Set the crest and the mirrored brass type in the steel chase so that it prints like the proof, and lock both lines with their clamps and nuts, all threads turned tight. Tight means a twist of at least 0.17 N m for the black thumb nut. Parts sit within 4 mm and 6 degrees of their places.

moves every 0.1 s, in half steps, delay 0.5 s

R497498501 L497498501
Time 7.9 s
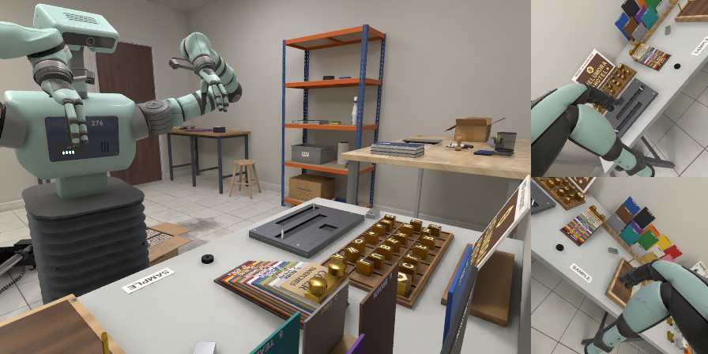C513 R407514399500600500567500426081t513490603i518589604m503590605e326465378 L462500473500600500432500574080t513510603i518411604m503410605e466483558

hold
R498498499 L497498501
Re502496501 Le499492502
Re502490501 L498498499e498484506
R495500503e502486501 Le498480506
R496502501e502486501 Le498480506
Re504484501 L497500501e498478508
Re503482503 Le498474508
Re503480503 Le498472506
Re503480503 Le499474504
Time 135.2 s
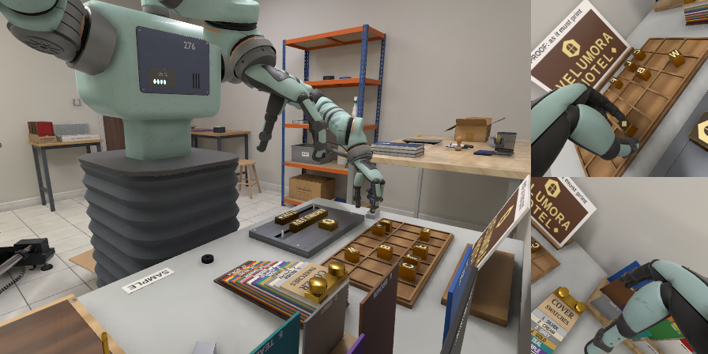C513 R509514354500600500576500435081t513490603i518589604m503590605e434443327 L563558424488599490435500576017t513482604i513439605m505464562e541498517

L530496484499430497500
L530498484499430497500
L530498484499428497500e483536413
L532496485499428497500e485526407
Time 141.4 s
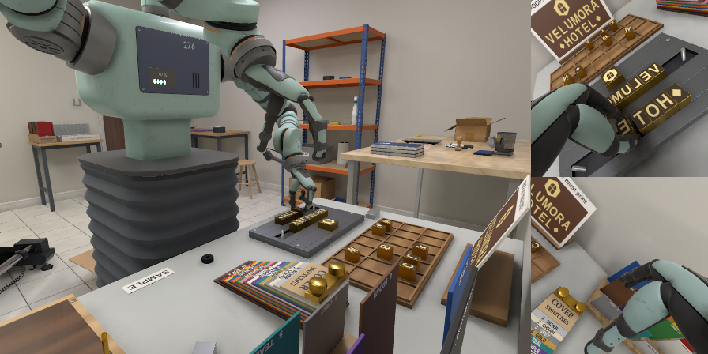C513 R509514354500600500576500435081t513490603i518589604m503590605e434444327 L523568446478597488425491566011t513477604i513444605m505463553e518506539

L495498496499500497500
hold
hold
L496498499t501489497i502509498
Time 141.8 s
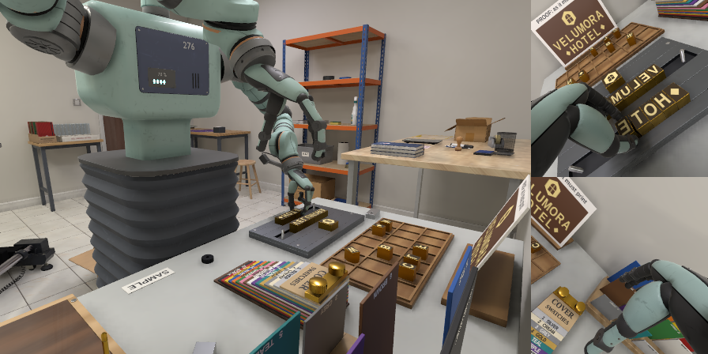C513 R508514354500600500576500435081t513490603i518589604m503590605e434444327 L522569446484597483425499566011t513477604i513445605m505463553e513508541

Lt500496499i500503499
Lt500501500i500499500
Lt500502500i500499500
Lt500502500i500499500
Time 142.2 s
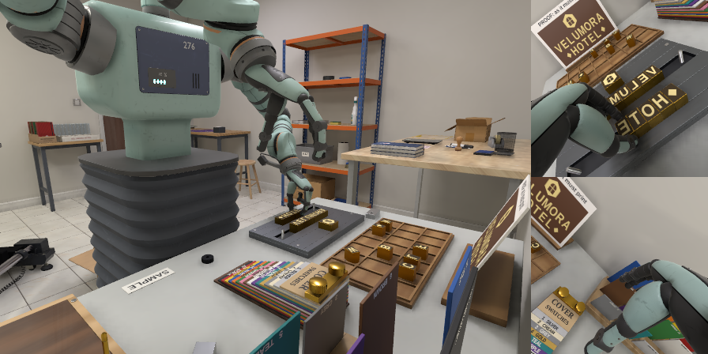C513 R509514354500600500576500435081t513490603i518589604m503590605e434444327 L522569445485597482425500566011t513477604i513445605m505463553e512508541

Lt500502500i500498500
Lt500502500i500498500
Lt500502500
L497492501m500501504
L500472500i500499500m500501506
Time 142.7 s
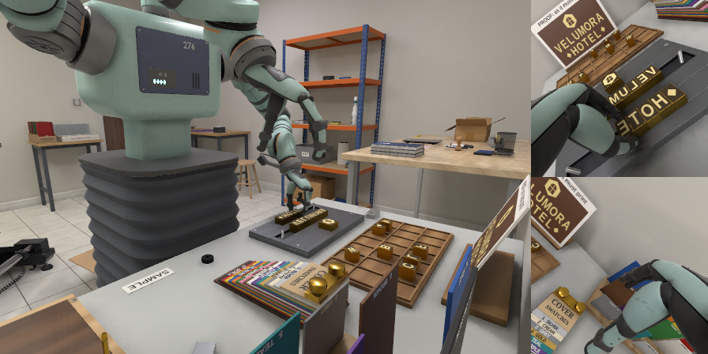C513 R509514354500600500576500435081t513490603i518589604m503590605e434444327 L522569445485597482425500566015t512480604i512442605m505463553e512508541

L505452491m500501506
L523454465503500499500m500500505
L543466438506500495500e553522439
L551478424506500494500e556530421
L555486419506500494500m500500502
L555490419506502495500
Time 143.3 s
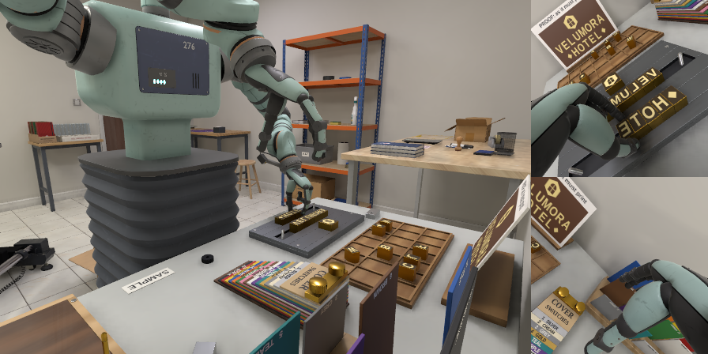C513 R508514354500600500576500435081t513490603i518589604m503590605e434444327 L522567445485597482425500566017t512482604i512440605m505464556e513507541

L554492421506502495500
L554494421506502494500
L554494421504500493500
L555494419504500493500
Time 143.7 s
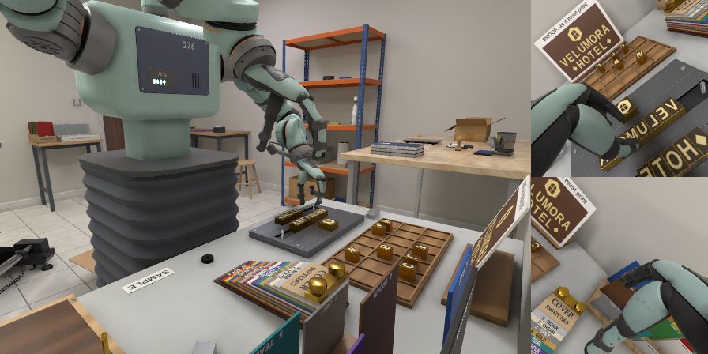C513 R509514354500600500576500435081t513490603i518589604m503590605e434444327 L532559431488598486425500566017t512482604i512440605m505464561e526513525

L556496421506502494500
L556496421506502494500
L554496421504500493500
L551496426504500493500
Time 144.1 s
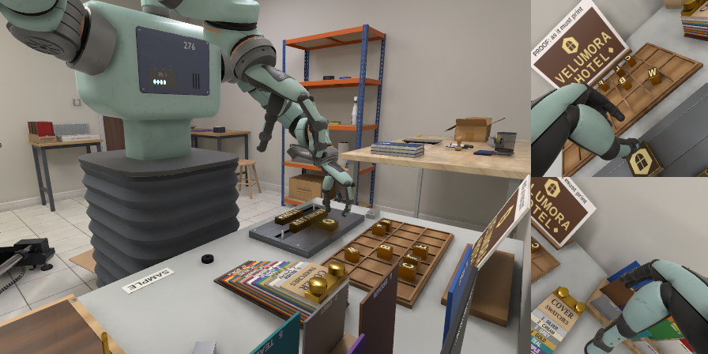C513 R508514354500600500576500435081t513490603i518589604m503590605e434444327 L545559413491599491426499567017t512482604i512440605m505464563e533516505

L548496433504500493500e511476419
L538496447502500494500
L527496460502500494500
L514498481
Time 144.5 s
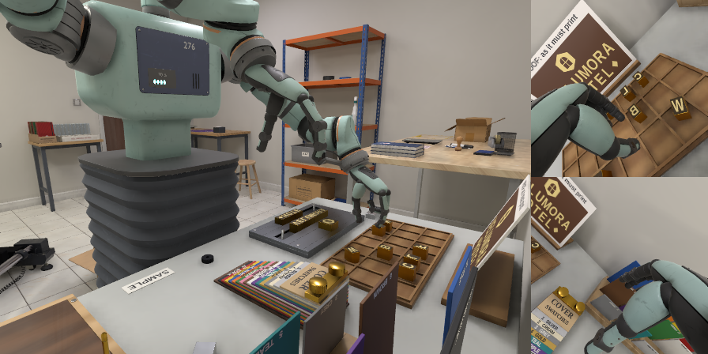C513 R509514354500600500576500435081t513490603i518589604m503590605e434443327 L556558397495600496427499568017t512482604i512440605m505464563e537515490

hold
L499498502
hold
L499500502
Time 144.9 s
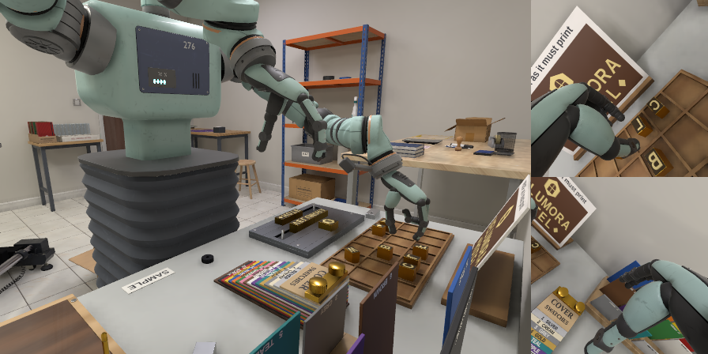C513 R508514354500600500576500435081t513490603i518589604m503590605e434443327 L568558381499600500427499568017t512482604i512440605m505464563e539510470

L499510502
L497522501
L497532501
L499538502
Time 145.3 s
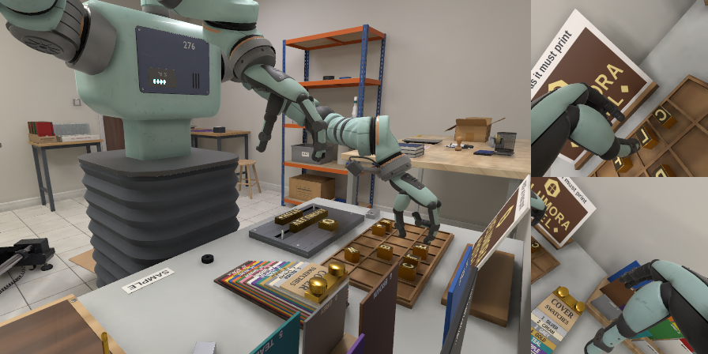C513 R508514354500600500576500435081t513490603i518589604m503590605e434443327 L569558380500600500427500568017t512482604i512440605m505464563e539510469

L497534501
L497524501
L497512501
hold
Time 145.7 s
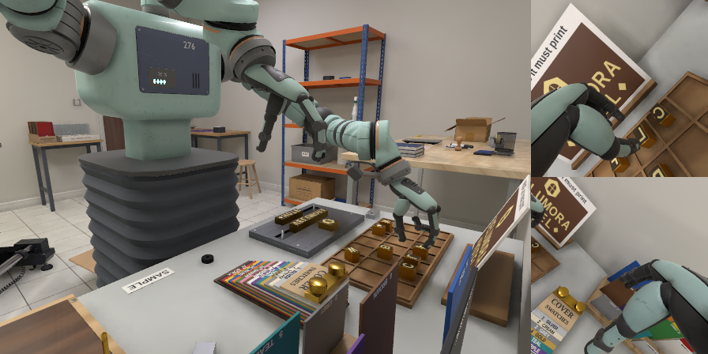C513 R508514354500600500576500435081t513490603i518589604m503590605e434443327 L569561380500600500427500568017t512482604i512440605m505464563e538511469

L499496502
hold
hold
hold
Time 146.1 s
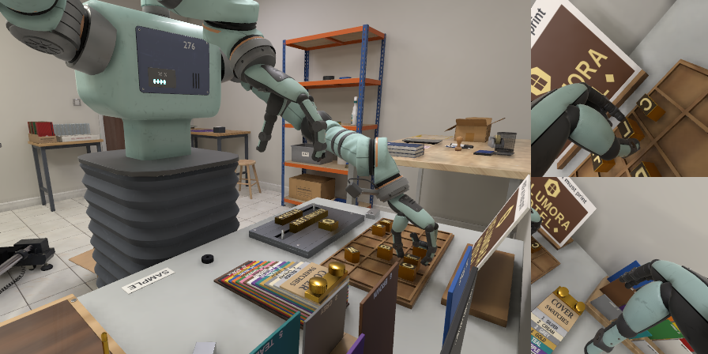C513 R508514354500600500576500435081t513490603i518589604m503590605e434443327 L569569380500600500427500568017t512482604i512440605m505464563e536513468

Lt500495500i500505500
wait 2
Lt501497499i501503499m500500499
Lt501492498i501508498m500500498
Lt501487496i502512496m500500497
